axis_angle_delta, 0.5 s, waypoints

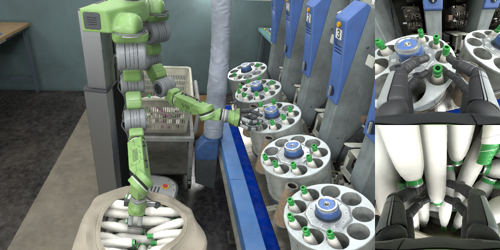R 142 -454 570, -18 14 -97, 20 -96 -18, 33, tips 18 -26 145, 18 23 144, -18 20 144, -18 -23 145. L 630 -20 867, 100 1 -8, 1 -100 -7, 31, tips 18 24 146, 18 -23 146, -18 -25 146, -18 25 146. Base. Camera 464 -1323 1566, -12 86 -50, 99 15 3

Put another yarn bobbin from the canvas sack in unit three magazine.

right position: 0.0 0.0 -0.1; rotation: -0.96 0.25 -0.12 0.2; gripper: 1.8; thumb: 0.0 0.3 -0.1; index: 0.0 -0.5 -0.2; middle: 0.0 -0.5 -0.1; ring: 0.0 0.5 -0.2
left position: 0.0 0.0 0.0; gripper: 3.6; thumb: 0.0 0.2 0.1; index: 0.0 -0.2 0.1; middle: 0.0 0.0 0.1; ring: 0.0 0.1 0.1
base: 0.0 0.0 0.0
